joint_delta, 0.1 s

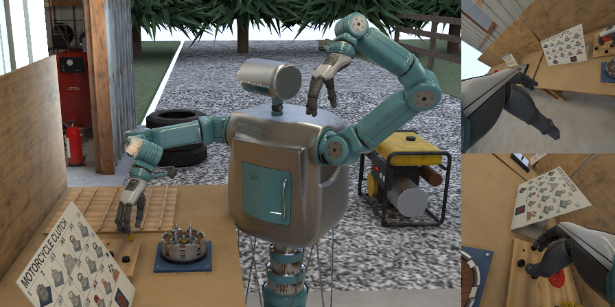R joints 91 39 -78 100 55 -72 50, 597 -147 130, 5 -1 -100, 97 22 5, 40, tips 15 20 124, 23 75 126, 6 75 125. L joints 22 130 42 101 -52 93 -145, 325 306 496, 0 0 -100, -100 0 0, 96, tips 15 12 123, 21 -106 124, 4 -106 125. Torso joints 274. Base. Camera 1563 1000 776, -75 -60 -28, -63 78 0

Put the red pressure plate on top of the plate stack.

R496492503434477485535499t500498500i500499500m500499500 B500500500
